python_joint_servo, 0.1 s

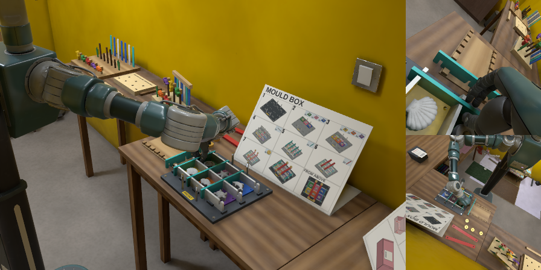R joints 62 77 -84 92 124 -53 -81, 456 -321 48, 4 3 -100, 25 97 3, 15, tips 15 32 124, 24 62 125, 6 62 126, -10 39 62, -21 39 56. Torso joints 705. Base. Camera -521 -1031 833, 71 50 -50, 59 -81 2
arm.servo_j([1.076, 1.342, -1.468, 1.611, 2.157, -0.924, -1.411])
arm.gripper.move(0.015)
arm.move_thumb(0.015, 0.032, 0.124)
arm.move_index(0.024, 0.062, 0.125)
arm.move_middle(0.006, 0.062, 0.126)
arm.move_ring(-0.010, 0.039, 0.062)
arm.move_little(-0.021, 0.039, 0.056)
torso.move(0.705)
base.move(0.000, 0.000, 0.000)

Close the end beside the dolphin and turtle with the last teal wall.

arm.move_index(0.023, 0.062, 0.125)
arm.move_middle(0.006, 0.062, 0.125)
arm.move_ring(-0.010, 0.040, 0.066)
arm.move_little(-0.022, 0.039, 0.059)
